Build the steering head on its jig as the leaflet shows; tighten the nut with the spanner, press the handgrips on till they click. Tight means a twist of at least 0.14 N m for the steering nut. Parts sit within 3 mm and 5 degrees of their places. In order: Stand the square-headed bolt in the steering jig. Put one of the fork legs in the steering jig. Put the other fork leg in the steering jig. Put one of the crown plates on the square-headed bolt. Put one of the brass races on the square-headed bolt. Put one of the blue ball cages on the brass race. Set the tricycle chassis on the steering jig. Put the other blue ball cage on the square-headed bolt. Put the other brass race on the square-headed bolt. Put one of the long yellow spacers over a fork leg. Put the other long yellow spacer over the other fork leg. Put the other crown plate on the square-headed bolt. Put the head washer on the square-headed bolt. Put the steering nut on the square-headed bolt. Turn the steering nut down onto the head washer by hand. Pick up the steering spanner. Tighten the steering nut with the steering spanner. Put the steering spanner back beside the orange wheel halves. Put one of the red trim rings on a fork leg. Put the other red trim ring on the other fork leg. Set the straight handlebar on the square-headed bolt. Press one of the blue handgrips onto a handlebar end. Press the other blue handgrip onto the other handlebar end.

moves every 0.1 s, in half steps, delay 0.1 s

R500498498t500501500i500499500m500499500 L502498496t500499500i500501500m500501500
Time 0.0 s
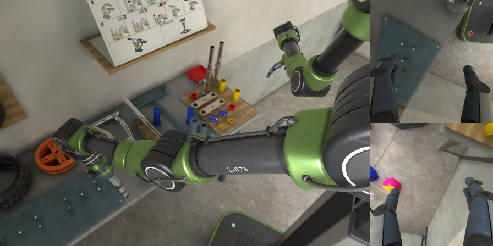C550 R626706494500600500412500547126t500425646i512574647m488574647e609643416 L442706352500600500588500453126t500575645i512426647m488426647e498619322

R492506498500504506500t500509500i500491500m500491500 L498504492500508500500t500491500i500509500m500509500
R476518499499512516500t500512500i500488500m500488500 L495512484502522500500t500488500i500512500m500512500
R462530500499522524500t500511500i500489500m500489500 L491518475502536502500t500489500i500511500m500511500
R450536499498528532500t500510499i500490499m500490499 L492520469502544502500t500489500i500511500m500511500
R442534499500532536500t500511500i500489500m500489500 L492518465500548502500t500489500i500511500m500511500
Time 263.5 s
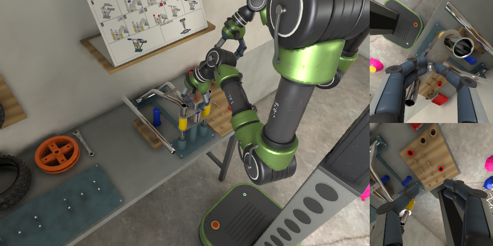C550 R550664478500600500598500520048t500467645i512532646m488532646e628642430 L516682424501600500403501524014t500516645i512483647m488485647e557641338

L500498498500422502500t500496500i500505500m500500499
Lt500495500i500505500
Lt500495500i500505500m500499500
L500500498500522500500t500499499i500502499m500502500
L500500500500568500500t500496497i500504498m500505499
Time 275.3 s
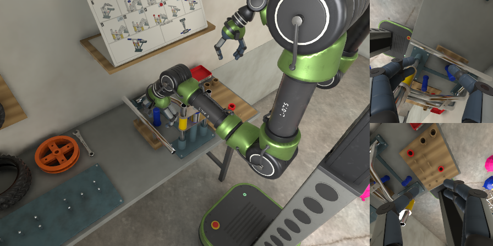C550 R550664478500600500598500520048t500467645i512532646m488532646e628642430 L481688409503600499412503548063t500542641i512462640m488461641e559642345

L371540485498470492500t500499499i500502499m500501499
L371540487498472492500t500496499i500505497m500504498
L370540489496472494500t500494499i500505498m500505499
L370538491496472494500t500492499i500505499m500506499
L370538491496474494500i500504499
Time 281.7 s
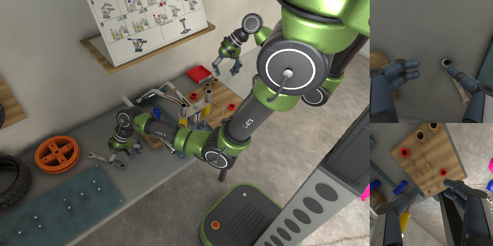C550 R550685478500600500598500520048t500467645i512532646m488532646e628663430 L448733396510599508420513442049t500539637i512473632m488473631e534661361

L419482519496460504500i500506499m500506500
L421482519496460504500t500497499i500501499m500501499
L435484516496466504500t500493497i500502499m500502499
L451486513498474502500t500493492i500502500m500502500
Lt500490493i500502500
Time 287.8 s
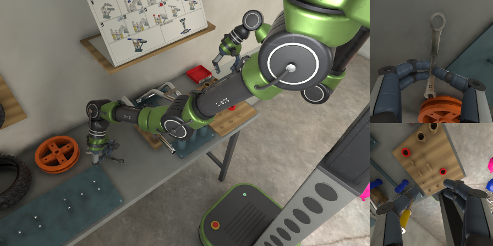C550 R550681478500600500598500520048t500467645i512532646m488532646e629661430 L427732397503600508466509406004t500511628i512490630m488490631e504643374

R502438500e496444504 L502436500e500444502
R502442498e496444504 L504440500e498442502
R502444498e498444502 L502444500e498442502
R502448500e498446502 L502446500e496442504
R504458500e502446498 L502456498e492440506
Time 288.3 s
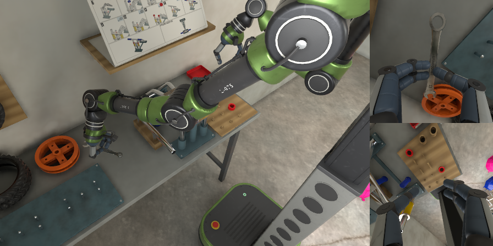C550 R550668478500600500598500520048t500467645i512532646m488532646e628649431 L427719397503600508466509406004t500511628i512490630m488490631e505633373

R504474500e502462498 Le492454506
hold
hold
L502494500
hold
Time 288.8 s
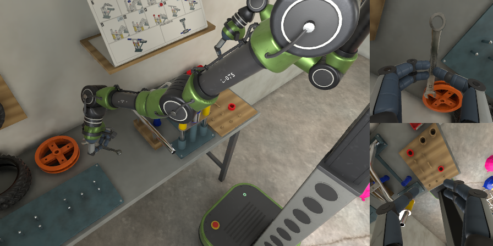C550 R550664478500600500598500520048t500467645i512532646m488532646e629643430 L427715397503600508466509406004t500511628i512490630m488490631e504625374

hold
hold
R502498498 L526496503498506502500
L552492507496514502500
L588484511496524502500
L611470512496530502500
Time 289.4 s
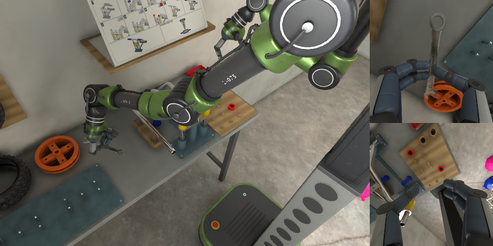C550 R550664478500600500598500520048t500467645i512532646m488532646e629643430 L430715397503600507463508407004t500511628i512490630m488490631e508628373

L626456509496534500500
L630442505496536500500
L626432503498536500500
L622426501500536502500
L618420499500536502500
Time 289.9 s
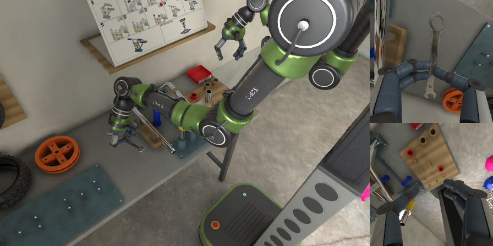C550 R550664478500600500598500520048t500467645i512532646m488532646e629643430 L453706399503600504443505418004t500511628i512490630m488490631e533639364

L618418497500536502500
L616416497500536502500
L616414497502536502500t500494496i500503499
L616416497502536502500
L618418497502536502500
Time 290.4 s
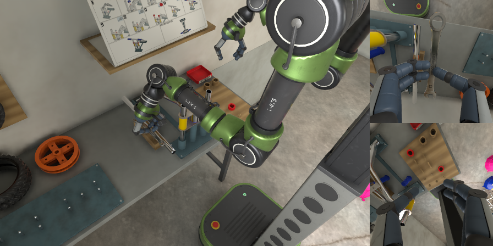C550 R550664478500600500598500520048t500467645i512532646m488532646e628643430 L477690399501600503424503435004t500511628i512490630m488490631e553643351

L620422497500536502500
L622428499500538502500
L626438503500538502500
L630450505498540502500
L632468510498540500500
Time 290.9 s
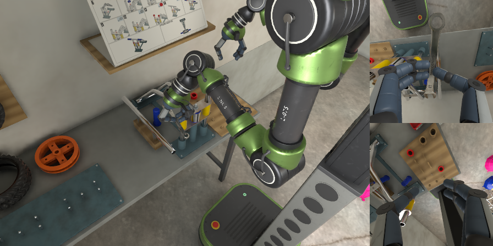C550 R550664478500600500598500520048t500467645i512532646m488532646e628643430 L501675399500600503410501456004t500511628i512489631m488489631e563641335

L627488513496536500500
L603518514498518500500
L577542514498494500500
L555556515500476500500
L543558517502466500500
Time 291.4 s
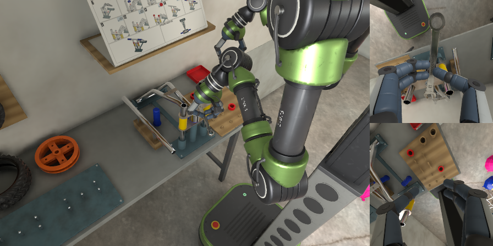C550 R550664478500600500598500520048t500467645i512532646m488532646e628643430 L524674401498600501404499473004t500511628i512489631m488489631e559639323

L535550516504462502500
L529538514506464502500
L520524509504474502500
hold
hold
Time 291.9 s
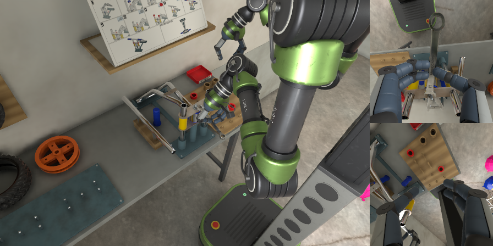C550 R550664478500600500598500520048t500467645i512532646m488532646e628643430 L530683404497600503413499451004t500511628i512489631m488489631e555639326

hold
hold
L500502502500500498500
L498506504
L496510506
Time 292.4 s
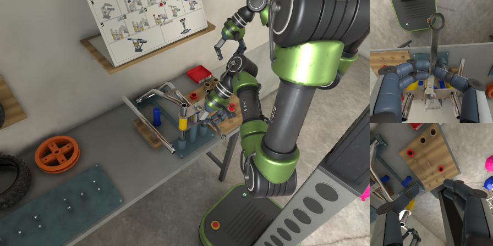C550 R550664478500600500598500520048t500467645i512532646m488532646e628643430 L531684405497600503414499449004t500511628i512489631m488489631e555640327

L496512504
L496508502
L496504502t500495498i500504498m500505497
L498500502
hold
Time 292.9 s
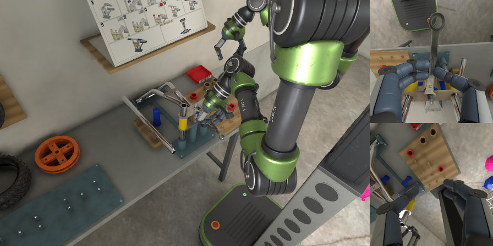C550 R550664478500600500598500520048t500467645i512532646m488532646e628643430 L530686406497600503414499449004t500511628i512489631m488489631e555640328

L498498502
hold
L498498502
L498500502
hold
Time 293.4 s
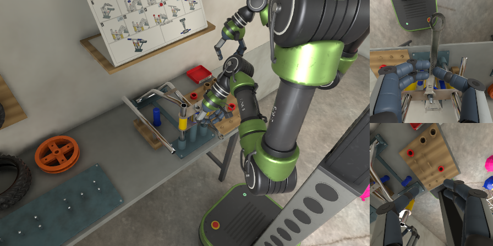C550 R550664478500600500598500520048t500467645i512532646m488532646e628643430 L529686407497600503414499449004t500511629i512489631m488489631e556640329

hold
hold
hold
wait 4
L496498502
L492498504500502500500
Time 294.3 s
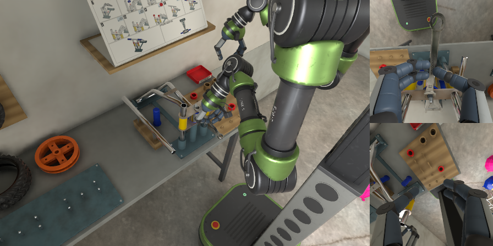C550 R550664478500600500598500520048t500467645i512532646m488532646e628643430 L529686407497600503414499449004t500511629i512489631m488489631e556640329

L484496501498516498500
L476496493494530496500
L473496486494542496500
L471496486496546498500
L469498486500548500500
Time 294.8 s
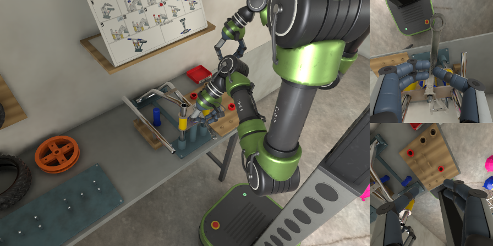C550 R550664478500600500598500520048t500467645i512532646m488532646e628643430 L525686406500600501407500464004t500511629i512490631m488489631e557640329

L467498488500548502500
L466498492502548502500
L468498494502548502500
L468498496502548502500
L466498498500550502500
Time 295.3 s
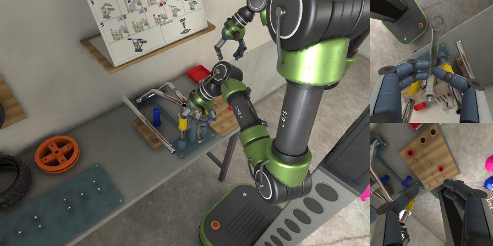C550 R550664478500600500598500520048t500467645i512532646m488532646e628643430 L518686405500600501400500498004t500511629i512490631m488489631e561638323

L466498502500550502500
L468498504500550500500
L470498506502548500500
L469498508502548500500
L469498510502548502500
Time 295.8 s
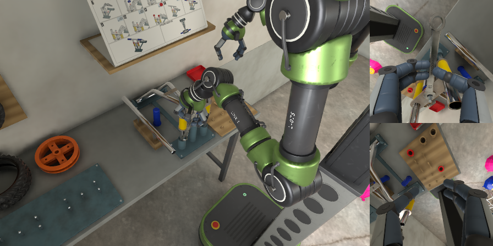C550 R550664478500600500598500520048t500467645i512532646m488532646e628643430 L511686405501600500405501533004t500511629i512489631m488489631e567638323

L471498512502546502500
L479498511502534502500
hold
L500498500500504500500
L504498496500494500500
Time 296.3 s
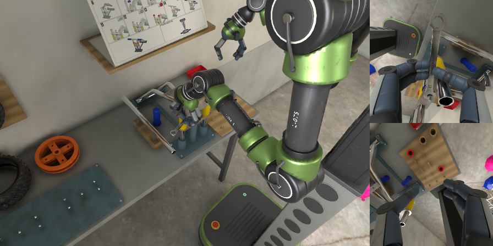C550 R550664478500600500598500520048t500467645i512532646m488532646e628643430 L506686407500600501416500555004t500511629i512489631m488489631e569638326

L503498486500492500500
L499498478
L497492474
L497486474500496500500
L509488476500484500500
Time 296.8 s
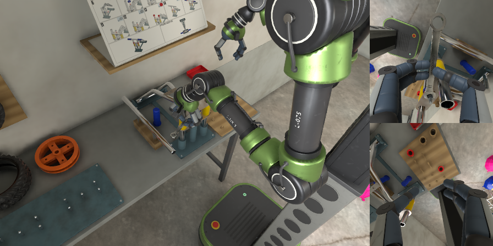C550 R550664478500600500598500520048t500467645i512532646m488532646e628643430 L506685404501600501415500552004t500511629i512490631m488489631e571638325

L523492479500470500500t500494496
L533496484498460500500
L539498488498456500500
L539498490500454500500
L541498492500452500500
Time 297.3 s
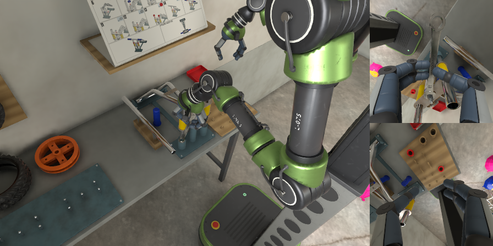C550 R550664478500600500598500520048t500467645i512532646m488532646e628643430 L511684401501600500405501532004t500511629i512489631m488489631e571636321

L540498494500452500500
L540498496500452500500
L540498500500454500500
L540498502500454500500
L540498504500454500500
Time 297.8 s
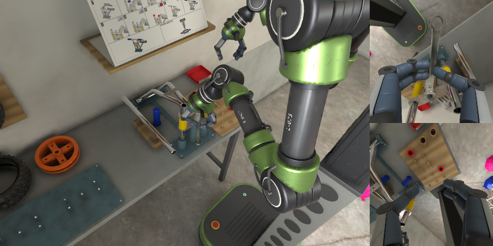C550 R550664478500600500598500520048t500467645i512532646m488532646e628643430 L519684400500600501400500499004t500511629i512489631m488489631e564636318

L540500508498452500500
L539498510498452500500
L539500512500452500500
L539500516502454502500
L535502516506456504500
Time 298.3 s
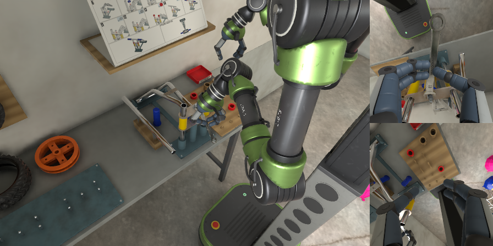C550 R550664478500600500598500520048t500467645i512532646m488532646e628643430 L527684402499600501406500466004t500511629i512489631m488489631e558638323

L525502511504468504500
hold
hold
hold
hold
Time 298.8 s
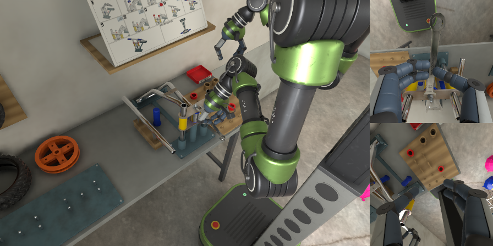C550 R550664478500600500598500520048t500467645i512532646m488532646e628643430 L530684404497600503413499450004t500511629i512489631m488489631e555640326

hold
L500502502
L500506504502502498500
L498508506
L496510506
L496506504500500500500
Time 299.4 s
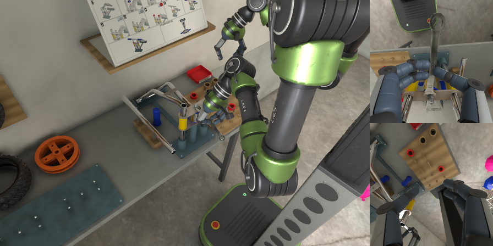C550 R550664478500600500598500520048t500467645i512532646m488532646e628643430 L530686405498600503413500451004t500511629i512489631m488489631e556640327

hold
L498500502
L500500502
L500498502
L498498500
